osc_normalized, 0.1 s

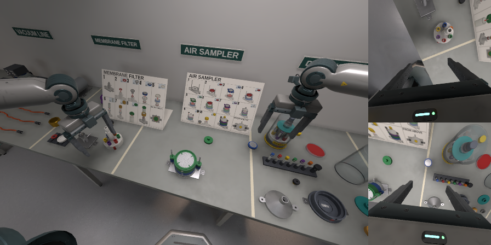R 556 -328 213, -1 1 -100, -14 -99 0, 112. L 456 397 178, 0 0 -100, 92 -40 0, 120. Base. Camera 134 9 677, 68 7 -73, 11 -99 0

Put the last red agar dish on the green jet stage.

[0.038, -0.150, 0.013, -0.002, 0.002, -0.114, -0.75, 0.000, 0.000, 0.000, 0.000, 0.000, 0.000, -0.87, 0.000, 0.000, 0.000]
